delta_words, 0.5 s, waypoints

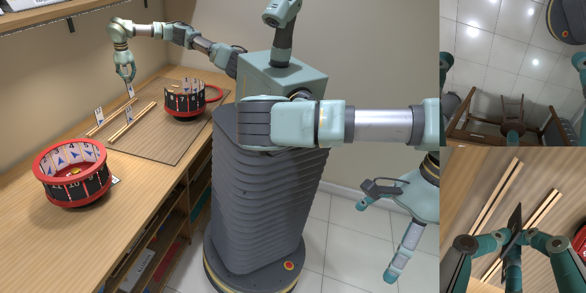R -424 581 1273, 2 100 3, 97 -1 -26, 0, tips 0 -10 146, 6 5 144, -5 5 145. L 328 419 295, 0 100 0, -43 0 90, 142, tips 0 82 147, 71 -41 147, -71 -41 147. Base. Camera 759, 2 61 79, 100 -3 0

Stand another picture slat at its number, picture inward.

R right 143 up 26 near 37 tipaway 4 ccw 12 tipright 5 open 3t500515492i485489489m516488487 L right 0 tipaway 0 B500500500
